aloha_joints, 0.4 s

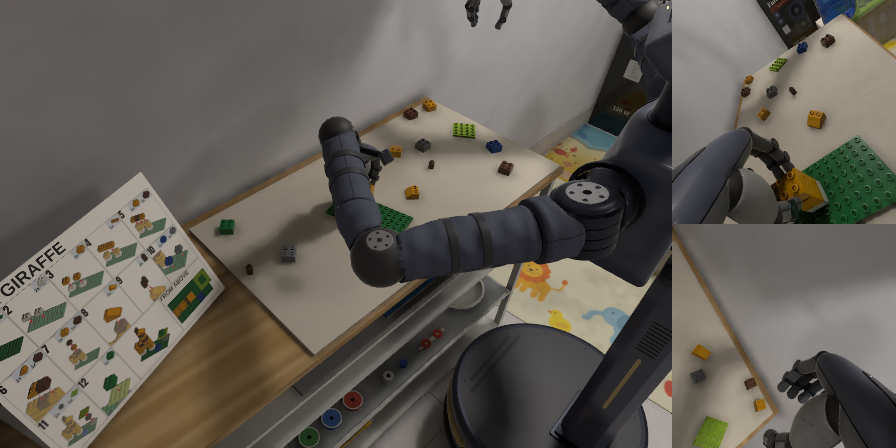R joints 103 54 -68 92 89 -86 15, 569 -261 331, 0 0 -100, 91 42 0, 44, tips 15 17 124, 21 76 125, 4 76 125, -12 77 122, -28 79 109. L joints 78 56 -76 94 109 -67 -44, 537 214 100, 0 0 -100, -23 97 0, 26, tips 15 -26 124, 24 -66 125, 7 -66 125, -10 -43 56, -22 -42 51. Torso joints 568. Camera -72 937 889, 50 -51 -70, -71 -70 0
[1.367, 0.978, -1.329, 1.635, 1.897, -1.164, -0.776, 0.27, 0.015, -0.026, 0.124, 0.024, -0.066, 0.125, 0.007, -0.066, 0.125, -0.010, -0.043, 0.056, -0.022, -0.042, 0.051, 1.790, 0.941, -1.190, 1.608, 1.559, -1.498, 0.261, 0.46, 0.015, 0.017, 0.124, 0.021, 0.076, 0.125, 0.004, 0.076, 0.125, -0.012, 0.077, 0.122, -0.028, 0.079, 0.109, 0.568]

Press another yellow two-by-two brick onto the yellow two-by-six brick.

[1.365, 0.981, -1.329, 1.645, 1.893, -1.162, -0.769, 0.11, 0.019, -0.054, 0.114, 0.022, -0.053, 0.121, 0.006, -0.052, 0.119, -0.010, -0.043, 0.056, -0.022, -0.042, 0.051, 1.790, 0.941, -1.190, 1.608, 1.558, -1.497, 0.261, 0.46, 0.015, 0.017, 0.124, 0.021, 0.076, 0.125, 0.004, 0.076, 0.125, -0.012, 0.077, 0.122, -0.028, 0.079, 0.109, 0.568]
